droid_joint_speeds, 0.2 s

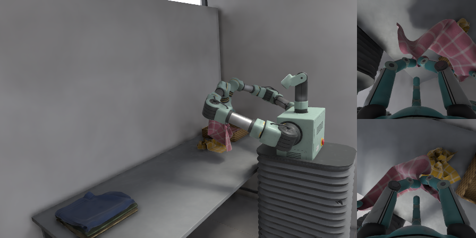R joints 107 38 -80 85 -113 96 -59, 620 -160 1068, 40 32 -86, -9 -92 -39, 33, tips 0 2 138, 10 10 147, -50 29 147. L joints 112 18 -83 93 -103 103 52, 477 -22 1055, 10 -26 -96, 99 11 7, 33, tips 0 9 147, 4 -6 142, -50 -29 147. Torso joints 252. Base. Camera -318 1409 1492, 62 -75 -24, -78 -62 -8

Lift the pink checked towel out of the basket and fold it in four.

[-0.03, -0.22, -0.04, -0.27, -0.08, -0.20, -0.28, 0.87, 0.000, 0.004, -0.006, 0.000, 0.000, 0.000, 0.000, 0.000, 0.000, -0.05, 0.02, 0.03, -0.04, -0.05, -0.07, 0.25, 0.87, 0.000, 0.000, 0.000, 0.000, 0.000, 0.000, 0.000, 0.000, 0.000, 0.000, 0.000, 0.000, 0.00]
